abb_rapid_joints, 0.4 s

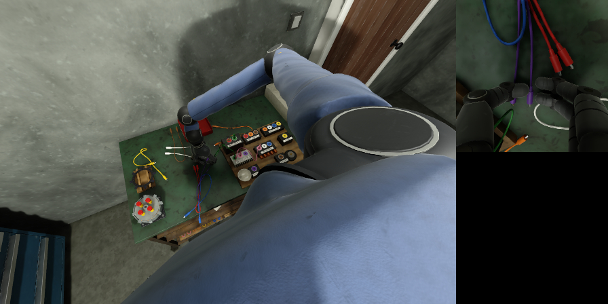R joints 67 43 -105 104 -70 -21 117, 575 -264 824, -11 -7 -99, 84 53 -13, 10, tips 0 -16 159, 15 15 160, -15 17 160. Torso joints 942. Base. Head -39 58. Camera 110 -50 1743, 41 -33 -85, -63 -77 0
MoveAbsJ [66.8,43.2,-105.1,103.5,-70.0,-20.5,117.4], vmax, fine, tool0;
g_MoveTo 9.9;
Set_thumb [0.0,-16.4,158.9];
Set_index [15.2,15.0,159.9];
Set_middle [-15.2,17.1,159.7];
Set_torso [942.1];
Set_base [0.0,0.0,0.0];
Set_head [-39.4,58.0];

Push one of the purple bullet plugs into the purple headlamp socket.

MoveAbsJ [66.7,43.0,-105.2,103.1,-70.2,-20.2,117.3], vmax, fine, tool0;
g_MoveTo 4.4;
Set_thumb [0.0,-16.9,158.0];
Set_index [15.2,7.4,159.8];
Set_middle [-15.2,10.8,159.8];
Set_base [-0.1,-0.1,0.0];
Set_head [-39.3,58.0];
